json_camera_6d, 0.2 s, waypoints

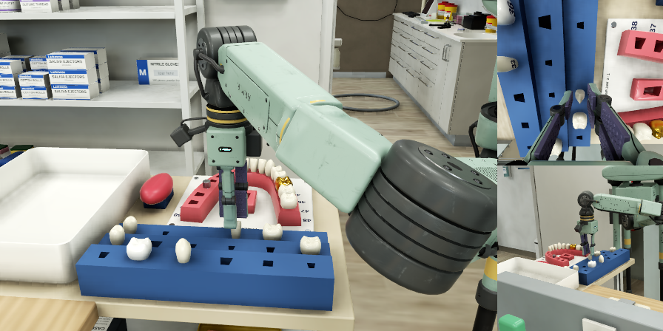R -26 73 709, 1 92 39, 10 -38 92, 24. Base. Camera 402, -1 -92 -38
{"arm": {"position": [-0.026, 0.073, 0.709], "rotation": [-0.994, -0.028, 0.101, 0.104, -0.385, 0.917], "gripper": 0.024}, "base": [0.000, 0.000, 0.000]}

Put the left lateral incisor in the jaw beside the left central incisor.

{"arm": {"position": [-0.026, 0.085, 0.715], "rotation": [-0.994, -0.028, 0.102, 0.105, -0.384, 0.917], "gripper": 0.024}, "base": [0.000, 0.000, 0.000]}
